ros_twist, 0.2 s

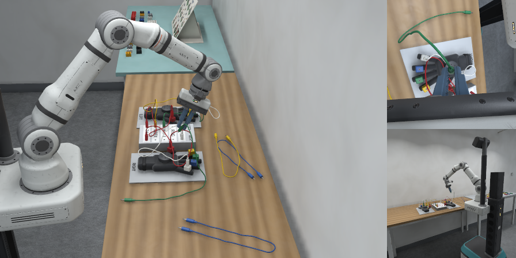R 534 119 211, -44 -9 -89, -88 23 42, 10. Base. Camera 247 -1302 1051, 19 84 -51, 98 -22 1

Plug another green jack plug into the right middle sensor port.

twist: {linear: {x: 0.152, y: 0.108, z: -0.044}, angular: {x: -1.07, y: -0.40, z: -0.55}}
gripper: {position: 0.000}
cmd_vel: {linear: {x: 0.000, y: 0.000}, angular: {z: 0.00}}
